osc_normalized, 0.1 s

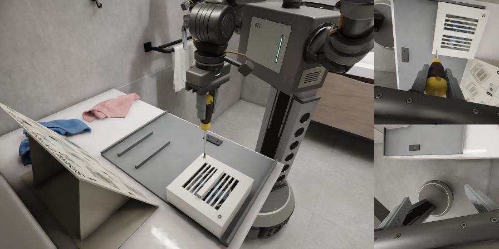R 354 -152 273, 14 41 -90, 71 -68 -20, 110. L 529 267 232, 0 0 -100, 92 40 0, 31. Base. Camera 758 675 527, -32 -74 -59, -92 39 0

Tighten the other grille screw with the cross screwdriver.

[0.000, 0.000, 0.000, 0.000, 0.000, 0.000, -1.00, 0.005, 0.006, 0.001, 0.000, 0.000, 0.345, 0.60, 0.000, 0.000, 0.000]
